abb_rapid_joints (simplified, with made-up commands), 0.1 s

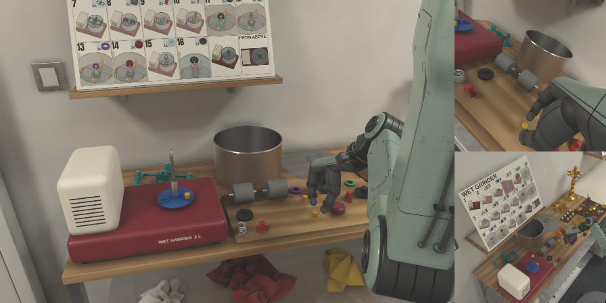R joints 79 -3 106 29 -83 -37, 278 -370 58, 7 17 -98, 80 -59 -4, 9, tips 19 36 149, 21 76 150, 8 52 89, -13 49 79. Torso joints 789. Base. Camera 115 381 562, 45 -78 -43, -87 -49 -3
MoveAbsJ [78.6,-2.8,106.1,29.3,-82.5,-37.0], v10, fine, tool0;
g_MoveTo 9.2;
Set_thumb [19.3,36.1,148.7];
Set_index [20.6,76.5,150.2];
Set_middle [8.4,52.4,89.3];
Set_ring [-13.3,48.6,79.3];
Set_torso [788.6];
Set_base [0.0,0.0,0.0];

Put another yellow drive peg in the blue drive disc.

MoveAbsJ [78.2,-2.7,105.5,29.1,-81.9,-36.9], v30, fine, tool0;
Set_thumb [19.7,37.0,148.7];
Set_index [20.3,76.4,150.2];
Set_middle [8.3,52.3,88.9];
Set_ring [-13.3,48.7,78.6];
Set_base [-0.2,0.0,0.0];
